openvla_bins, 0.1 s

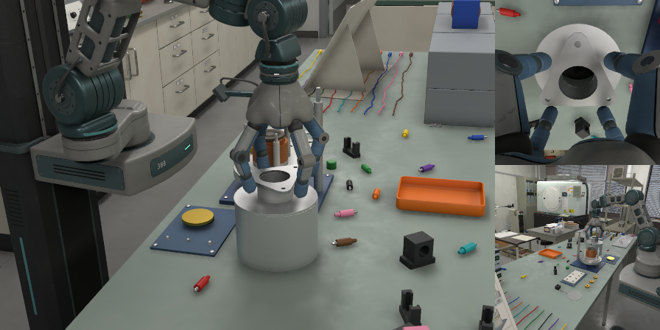R 55 16 1057, 4 92 38, 88 -21 42, 95, tips 0 -57 157, 58 0 158, 0 57 157, -57 0 157. Base. Camera 567, -4 -92 -39

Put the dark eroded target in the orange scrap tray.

128 124 126 128 128 128 151 128 128 128 128 128 128 128 128 128 128 128 128 128 128 128
